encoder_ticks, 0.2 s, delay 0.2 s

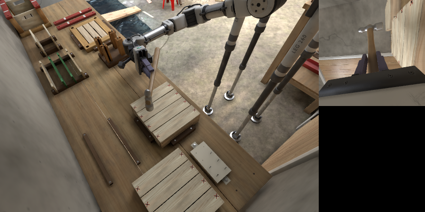R joints 85 60 -87 87 -25 80 -6, 698 -112 165, 14 99 9, 12 8 -99, 27. Torso joints 651. Base. Camera 932 329 686, -27 -47 -84, -81 59 -7
3010,2733,1060,3038,1768,2962,1982,27,651,0,0,2048

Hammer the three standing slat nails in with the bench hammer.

3071,2747,1033,3018,1709,2985,1881,1,652,0,0,2048
